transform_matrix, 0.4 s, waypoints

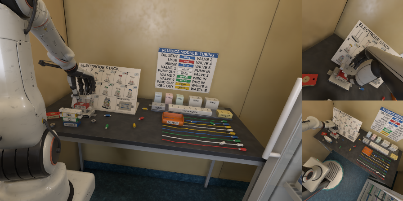R 604 147 129, 7 -1 -100, 100 -3 7, 35, tips 21 44 178, 31 100 181, 5 100 182, -18 115 173, -39 118 155. Base. Camera -233 -302 500, 92 4 -39, 8 -99 9
matrix: 0.031 0.997 0.072 0.604 1.000 -0.030 -0.006 0.147 -0.004 0.072 -0.997 0.129; gripper: 0.035; thumb: 0.021 0.044 0.178; index: 0.031 0.100 0.181; middle: 0.005 0.100 0.182; ring: -0.018 0.115 0.173; little: -0.039 0.118 0.155
base: 0.000 0.000 0.000

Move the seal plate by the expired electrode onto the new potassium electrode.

matrix: 0.031 0.997 0.074 0.603 1.000 -0.031 0.001 0.148 0.004 0.074 -0.997 0.088; gripper: 0.020; thumb: 0.021 0.058 0.174; index: 0.030 0.092 0.180; middle: 0.006 0.092 0.179; little: -0.039 0.119 0.155
